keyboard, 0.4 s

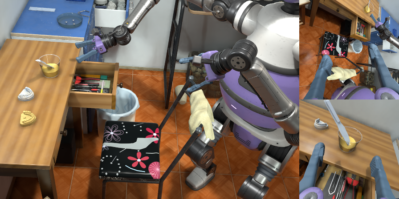R -242 921 1319, -90 39 -17, -18 0 98, 100. L 182 685 896, -57 70 42, -32 -66 68, 80. Camera 1155, 5 67 74, 100 -8 0

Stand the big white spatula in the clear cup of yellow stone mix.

R> d2 r1
